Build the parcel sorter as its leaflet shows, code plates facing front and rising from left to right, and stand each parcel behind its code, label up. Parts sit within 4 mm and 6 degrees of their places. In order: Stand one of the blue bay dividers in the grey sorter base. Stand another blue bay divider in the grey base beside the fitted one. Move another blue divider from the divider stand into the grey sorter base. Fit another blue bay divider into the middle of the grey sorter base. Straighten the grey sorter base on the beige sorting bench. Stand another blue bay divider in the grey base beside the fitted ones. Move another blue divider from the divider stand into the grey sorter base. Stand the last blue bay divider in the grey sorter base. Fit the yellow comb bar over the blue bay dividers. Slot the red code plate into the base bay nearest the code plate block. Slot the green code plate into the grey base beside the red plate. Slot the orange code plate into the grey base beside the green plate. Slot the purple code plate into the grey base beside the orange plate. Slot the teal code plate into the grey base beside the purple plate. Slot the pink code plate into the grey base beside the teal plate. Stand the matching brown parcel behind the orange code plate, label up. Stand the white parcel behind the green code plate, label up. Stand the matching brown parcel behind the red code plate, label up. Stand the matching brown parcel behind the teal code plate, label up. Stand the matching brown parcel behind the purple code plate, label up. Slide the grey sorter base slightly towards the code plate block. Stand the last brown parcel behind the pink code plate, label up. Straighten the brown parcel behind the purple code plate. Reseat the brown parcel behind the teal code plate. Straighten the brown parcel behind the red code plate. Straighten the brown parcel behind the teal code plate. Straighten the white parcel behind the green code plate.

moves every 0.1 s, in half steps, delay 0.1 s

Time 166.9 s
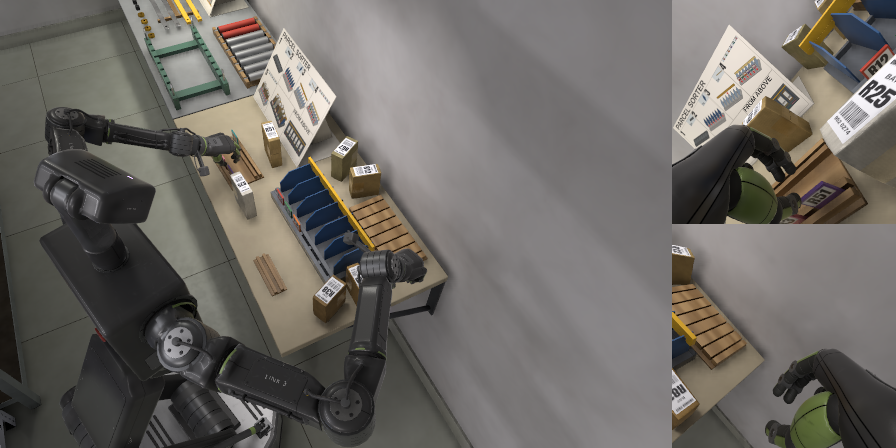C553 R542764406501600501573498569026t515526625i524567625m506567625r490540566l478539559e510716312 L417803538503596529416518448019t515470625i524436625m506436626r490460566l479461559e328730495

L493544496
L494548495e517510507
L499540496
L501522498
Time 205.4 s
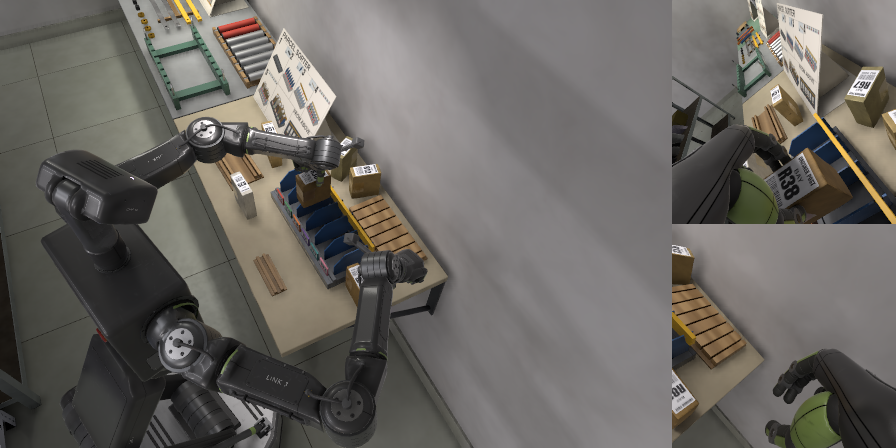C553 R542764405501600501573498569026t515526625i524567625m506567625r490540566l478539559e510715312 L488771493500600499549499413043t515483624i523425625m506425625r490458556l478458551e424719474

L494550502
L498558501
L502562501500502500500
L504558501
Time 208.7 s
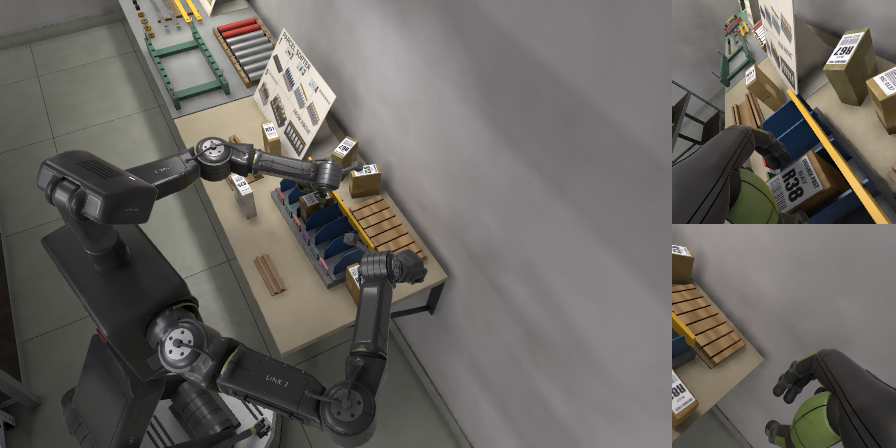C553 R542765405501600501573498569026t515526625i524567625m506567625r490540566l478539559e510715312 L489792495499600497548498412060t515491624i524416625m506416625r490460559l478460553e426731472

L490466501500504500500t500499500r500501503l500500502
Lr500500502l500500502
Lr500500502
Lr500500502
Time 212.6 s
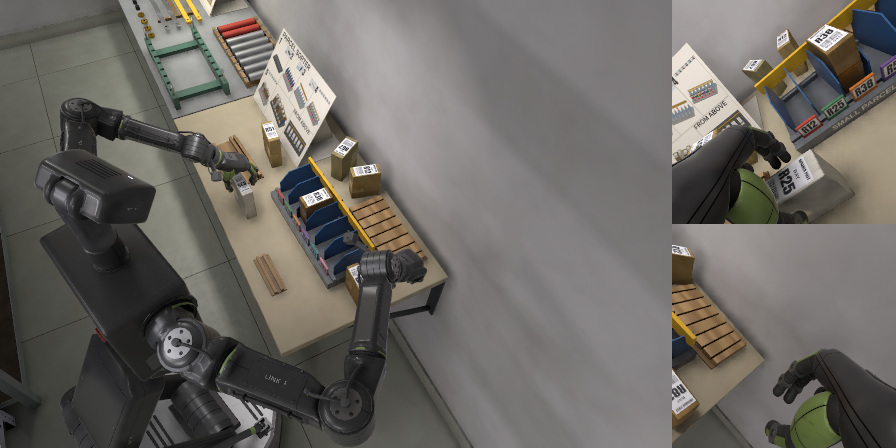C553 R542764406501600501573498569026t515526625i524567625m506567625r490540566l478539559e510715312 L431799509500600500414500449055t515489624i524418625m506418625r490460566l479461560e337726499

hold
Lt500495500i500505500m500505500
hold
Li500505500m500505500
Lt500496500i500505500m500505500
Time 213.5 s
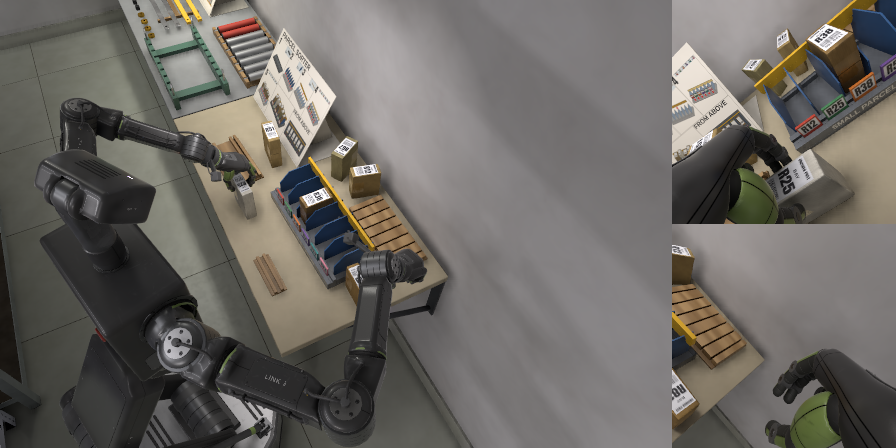C553 R542764406501600501573498569026t515526625i524567625m506567625r490540566l478539559e510715312 L431799509501600500414500449037t515480625i524428625m506428625r490460566l479461560e337726499

Lt500495500i500505500m500505500
Lt500499500i500501500m500501500
Lt500493498i500502499m500502498r500500499l500500499
Lt501487497i499505498m500505497r500500497l500500497
Lt501485496i499507498m500507497l501500497
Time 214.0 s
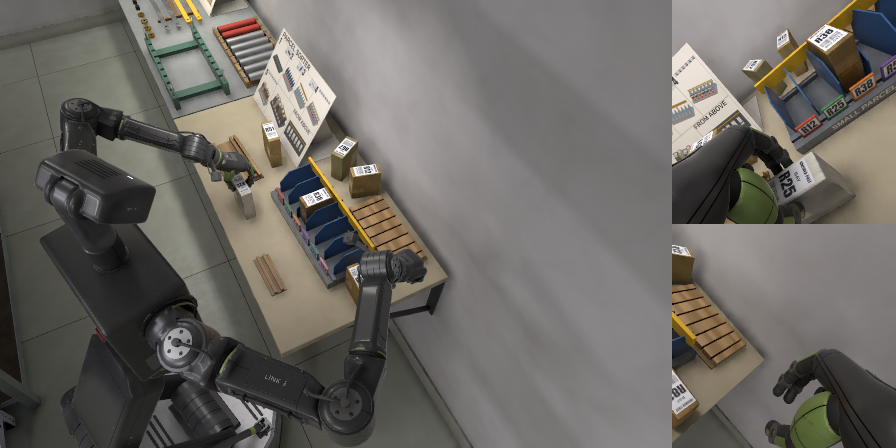C553 R542764406501600501573498569026t515526625i524567625m506567625r490540566l478539559e510715312 L431799509500600500414500449033t515478624i524431625m507431625r490460566l479461559e337726499

Lt501486497r500500497
L500482500500498500500r500500497l501499497
L502458499500494500500r500500497
L510434499500480500500r500500497l500500498e509480502
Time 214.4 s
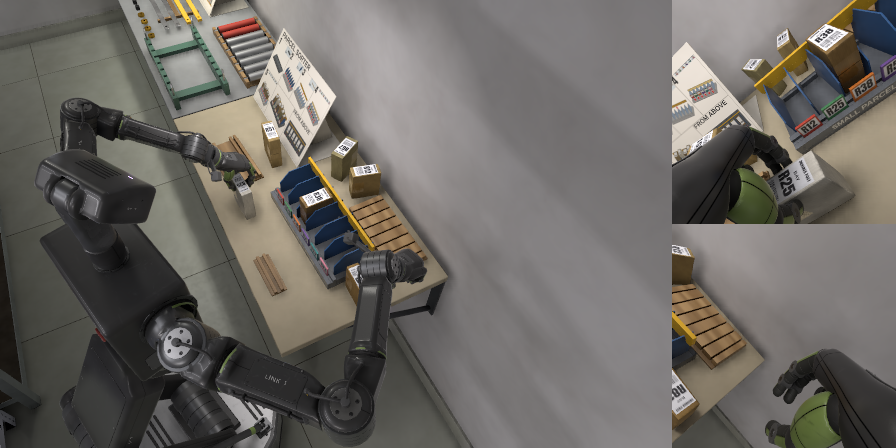C553 R542764406501600501573499569026t515526625i524567625m506567625r490540566l478539559e510715312 L431795509501600500415500447031t515477624i524431625m507431625r490460561l479460555e337725499

L524416497500458500500r500500497l500500498e534474511
L534406496500442500500e559466516
L538402495500434500500e578458516
L543402496501432502500r500499498l500499498
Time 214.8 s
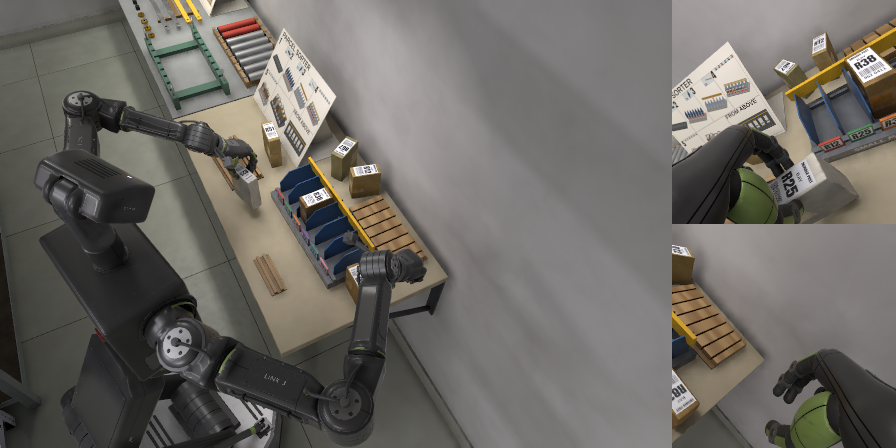C553 R542765406501600501573499569026t515526625i524567625m506567625r490540566l478539559e510715312 L438776508501600499442500418031t515477624i524431625m507431625r491460559l479460553e348718501

L549412498501434502500
L563436496501434502500
L584466494501432502500r499499499l500499499e652472486
L600488491501432502500e662480468
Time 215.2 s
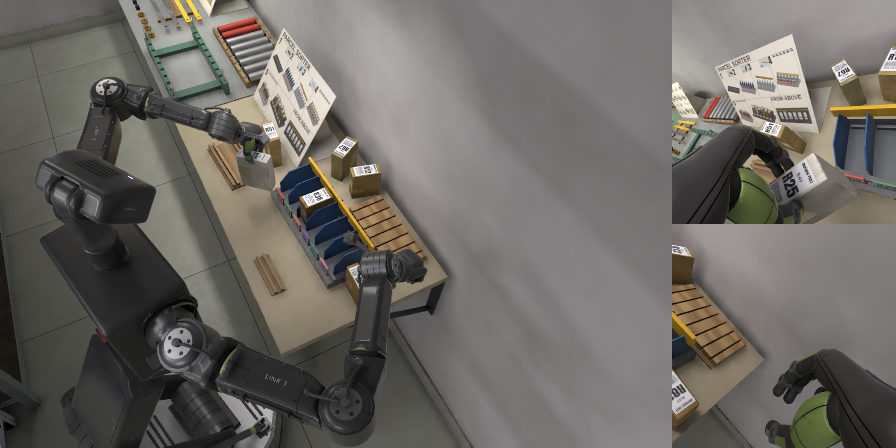C553 R542764406501600501573498569026t515526625i524567625m506567625r490540566l478539559e510715312 L449763508500600499483499401031t515477624i524431625m507431625r491459557l479459551e375710501

L606496491501434502500
L598496492502440499500r500498499
L585496491502446499500
L567502494502454499500
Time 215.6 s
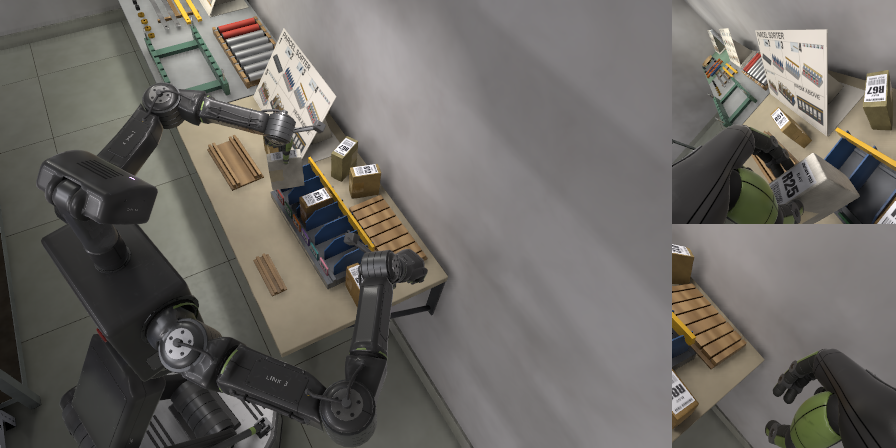C553 R543765405501600501573499569026t515526625i524567625m506567625r490540566l478539559e510715312 L472762506499600498531498405031t515477624i524431625m507431625r490458556l478458551e407711488

L543512496502470499500
L520516498502484499500
L504510501
hold
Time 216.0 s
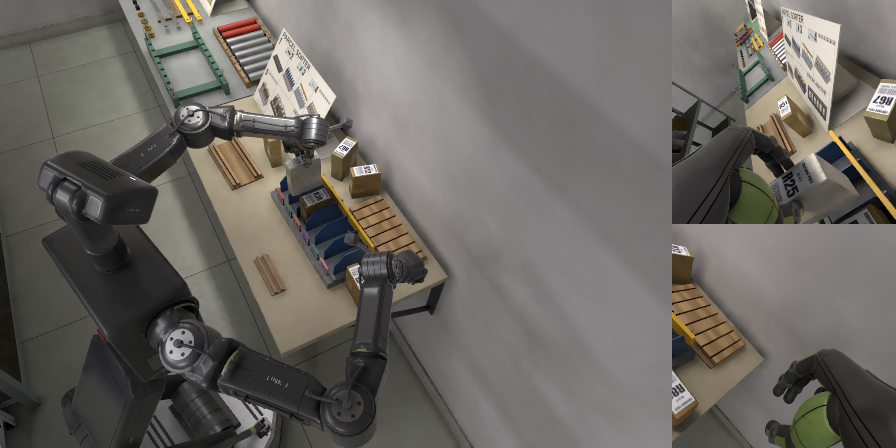C553 R543765405501600501573498569026t515526625i524567625m506567625r490540566l478539559e510715312 L481765505499600498550499413031t515477624i524431625m507431625r490457556l478458551e418714481

hold
hold
L497510505501500502500
L499524511500500506500
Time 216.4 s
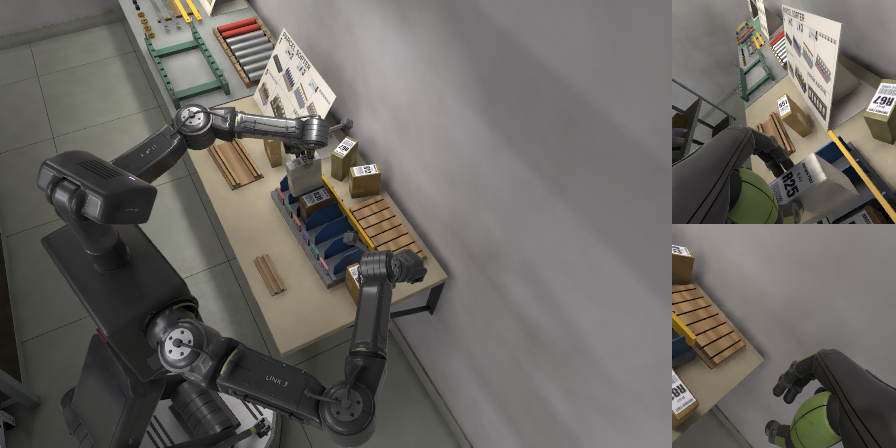C553 R542764405501600501573498569026t515526625i524567625m506567625r490540566l478539559e510715312 L481766505498600498550499413031t515477624i524431625m507431625r490457556l478458551e418715480

L498544507
L499558502
L501562502e512530490
L503558503
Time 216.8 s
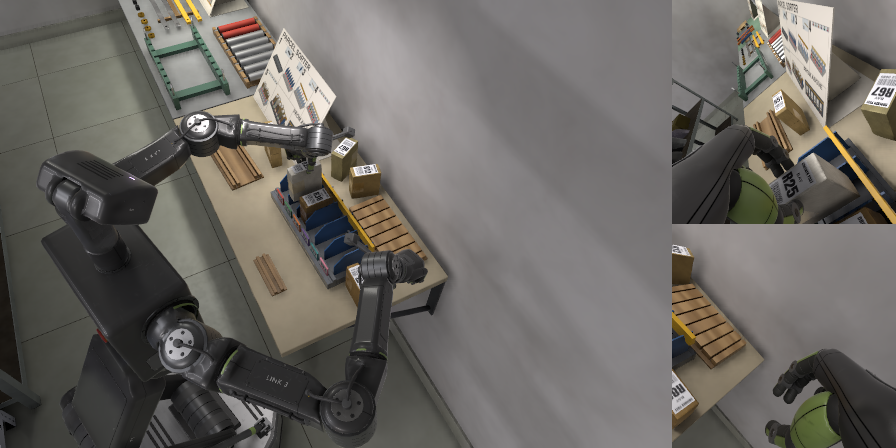C553 R543765405501600501573499569026t515526625i524567625m506567625r490540566l478539559e510716312 L482777506496600498550500413031t515477624i524431625m507431625r490457556l478458551e420721479

L504546501
L502532501
L498514501
L496502499
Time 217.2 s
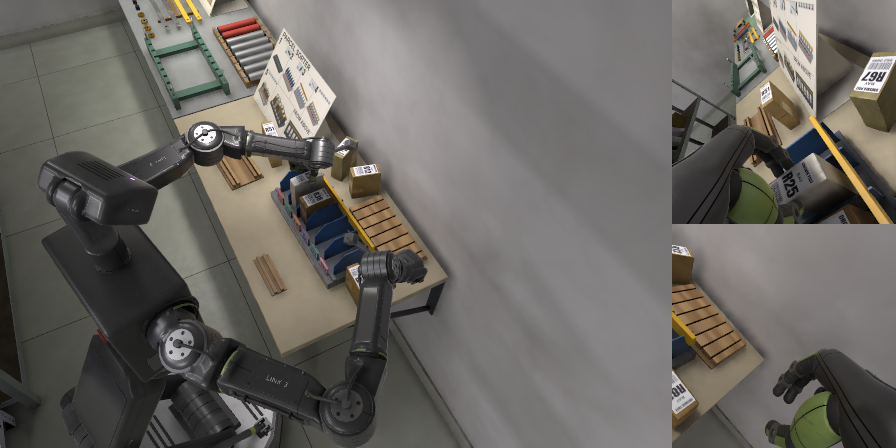C553 R542765405501600501573498569026t515526625i524567625m506567625r490540566l478539559e510716312 L483786507496600498550500413031t515477624i524431625m507431625r490457556l478458551e422726477

hold
hold
hold
L497502503498500501500
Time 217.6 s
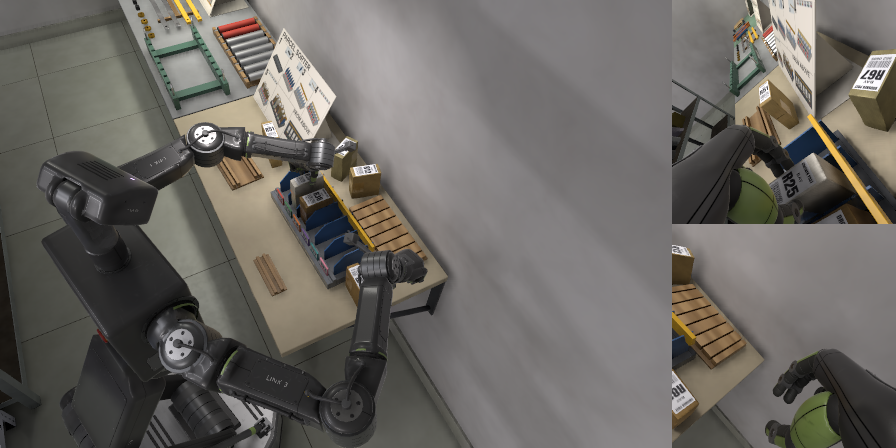C553 R542764405501600501573498569026t515526625i524567625m506567625r490540566l478539559e510716312 L483786507496600498550500413031t515477624i524431625m507431625r490457556l478458551e422726477

L497506505496500501500
L497506503
L496504499
L496504499t502487498i499507499m499507499
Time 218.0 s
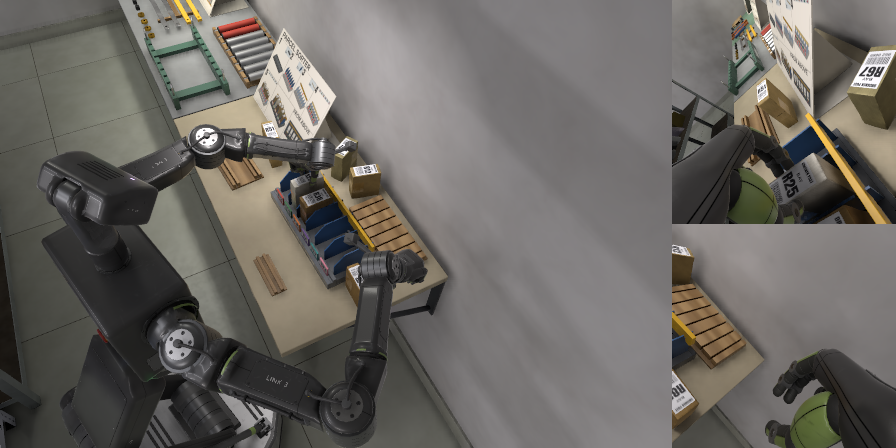C553 R542765405501600501573499569026t515526625i524567625m506567625r490540566l478539559e510716312 L483788508495600496550499413031t515477624i524431625m507431625r490457556l478458551e422727477

L496502499
hold
hold
hold
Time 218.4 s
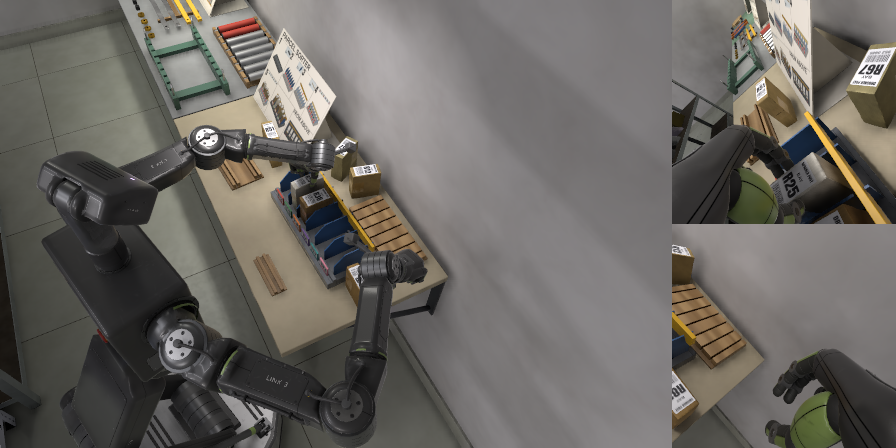C553 R542765405501600501573498569026t515526625i524567625m506567625r490540566l478539559e510716312 L483789507496600497550499413031t516477625i523431625m506432626r490457556l478458551e422728477

hold
L496498501
L494498502
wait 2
Lt500486497i500507498m500506498
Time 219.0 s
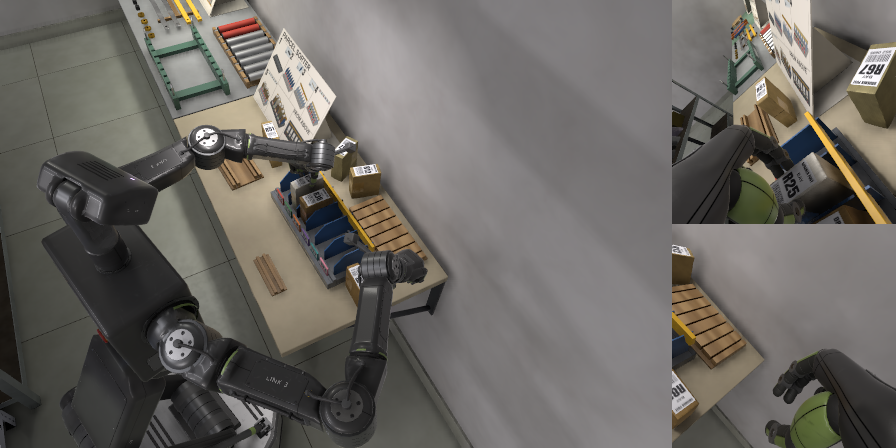C553 R542765405501600501573498569026t515526625i524567625m506567625r490540566l478539559e510716312 L483789508496600497550499413031t516477625i523431625m506432626r490457556l478458551e422728477

hold
Lt500489498i500505499m500504499
Lt500496500i499502500m500502500
L496496499t500501500i499499500m500499500
L496494499t500503500i499497500m500497500
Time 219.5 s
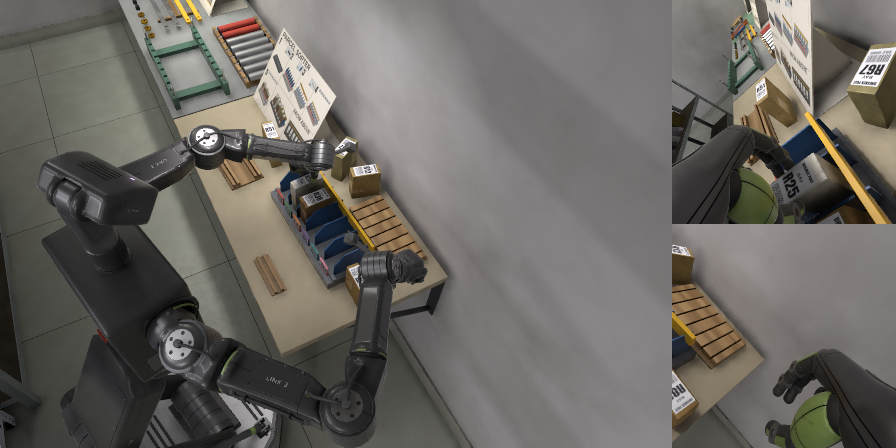C553 R542765405501600501573498569026t515526625i524567625m506567625r490540566l478539559e510716312 L483789508495600497550499413034t516479625i523430626m507430626r490457556l478458551e422728477

Lt501505500i500495500m500495500
L498490499t500508500i500491500m500491500r500502504l500502504
L496484501t500505500i501493500l500501503
L494470502t499502500r500502507l501502506
